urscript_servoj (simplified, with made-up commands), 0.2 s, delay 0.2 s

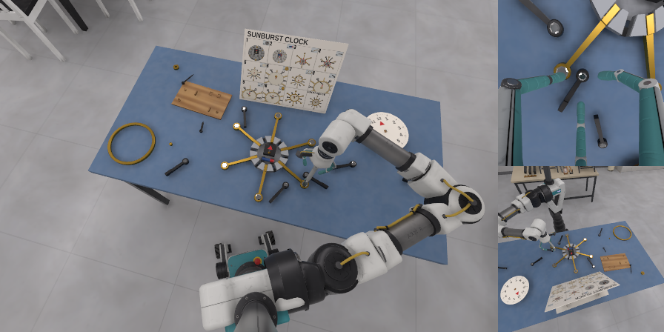R joints 87 83 -75 123 -88 95 -95, 385 -332 876, 0 0 -100, 70 -71 0, 63, tips 0 -37 200, 34 20 200, -32 18 200. Torso joints 256. Base. Camera 138 -22 1754, 35 -7 -93, -22 -98 0
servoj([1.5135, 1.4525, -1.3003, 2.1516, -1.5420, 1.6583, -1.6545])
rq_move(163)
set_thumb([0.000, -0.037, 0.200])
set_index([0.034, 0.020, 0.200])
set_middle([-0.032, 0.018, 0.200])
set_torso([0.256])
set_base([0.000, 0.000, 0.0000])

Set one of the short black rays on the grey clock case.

servoj([1.4914, 1.5482, -1.3025, 2.1898, -1.5458, 1.6339, -1.6993])
rq_move(196)
set_thumb([0.000, -0.026, 0.200])
set_index([0.025, 0.014, 0.200])
set_middle([-0.022, 0.013, 0.200])
